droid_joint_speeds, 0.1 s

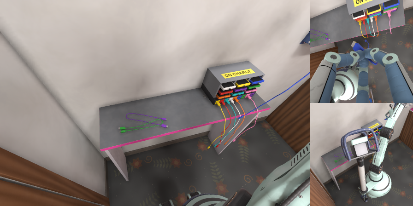R joints 68 23 51 33 102 75, 317 -426 1328, 38 17 -91, -64 -66 -39, 0, tips 0 -2 141, 6 9 147, -5 9 146. Torso joints 278. Base. Head -15 50. Camera 47 190 1524, 62 -17 -77, -26 -97 0

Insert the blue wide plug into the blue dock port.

[0.21, 0.14, 0.48, 0.17, -0.48, 0.01, 1.00, 0.000, 0.000, 0.000, 0.000, 0.000, 0.000, 0.000, 0.000, 0.000, 0.000, 0.000, 0.000, 0.00, 0.00, 0.00]
